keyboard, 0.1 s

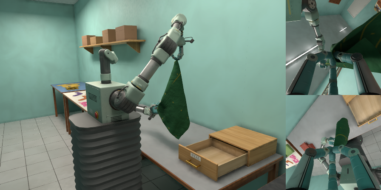R 230 44 1427, 2 96 27, -54 24 -80, 0, tips 0 -9 143, 6 1 141, -9 2 142. L 106 374 1479, 18 -48 -86, 47 81 -35, 0, tips 0 10 143, 6 -4 142, -5 -4 142. Base. Camera 691, 0 20 98, 100 3 0

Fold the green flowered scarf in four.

R> f4 w1 e2 j1 z27 L> a5 r1 w8 i2 q1 l2 z27
